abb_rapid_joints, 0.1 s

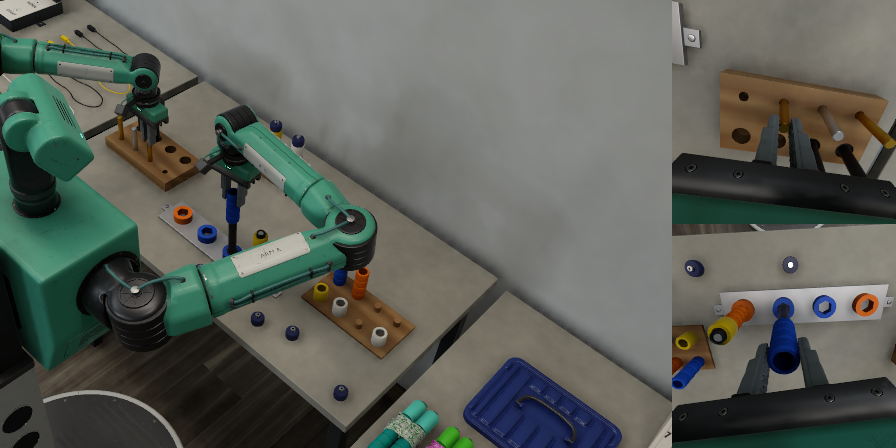R joints 98 26 -89 110 -82 92 -104, 498 -43 214, 0 0 -100, -13 99 0, 31. L joints 91 60 -97 105 89 -84 44, 567 341 108, -1 0 -100, 1 100 0, 12. Torso joints 596. Base. Camera -439 -969 1477, 59 40 -71, 65 -75 12
T_ROB_R: MoveAbsJ [98.0,26.4,-88.8,109.8,-81.6,91.8,-103.6], vmax, fine, tool0;
T_ROB_R: g_MoveTo 31.4;
T_ROB_L: MoveAbsJ [90.8,59.7,-96.6,104.5,89.0,-84.4,44.0], vmax, fine, tool0;
T_ROB_L: g_MoveTo 12.1;
Set_torso [596.1];
Set_base [0.0,0.0,0.0];

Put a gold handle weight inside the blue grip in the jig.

T_ROB_R: MoveAbsJ [95.2,26.4,-91.0,110.3,-85.1,89.5,-102.0], vmax, fine, tool0;
T_ROB_R: g_MoveTo 25.5;
T_ROB_L: MoveAbsJ [90.7,59.7,-96.6,104.4,88.9,-84.2,44.0], vmax, fine, tool0;
T_ROB_L: g_MoveTo 8.4;
Set_base [-0.1,0.2,0.0];
